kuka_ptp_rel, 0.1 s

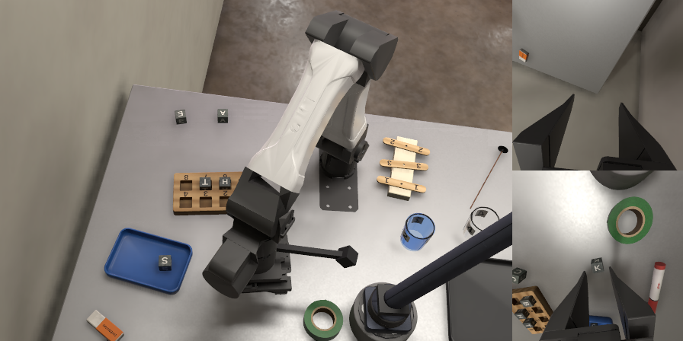R joints 60 8 114 58 90 55, 162 -47 42, -1 0 -100, -10 100 0, 38. L joints -17 -23 126 46 72 -9, 319 329 129, 57 -15 -81, 1 98 -18, 75. Camera 217 345 973, 0 -54 -84, -100 -4 3

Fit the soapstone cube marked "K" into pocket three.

R: PTP_REL {A1 0.05, A2 0.31, A3 0.44, A4 -0.52, A5 0.04, A6 0.20}
